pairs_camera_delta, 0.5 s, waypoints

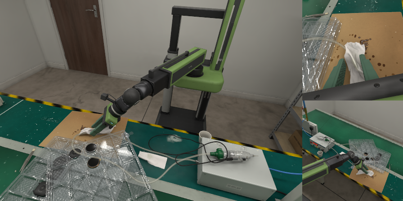R -269 138 756, -73 60 32, -13 -59 80, 35. Camera 1346, 4 -81 -59

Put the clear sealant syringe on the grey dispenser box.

position x=+1 y=-16 z=-11 rotation rx=+0.0 ry=-0.1 rz=+0.1 grip=-1
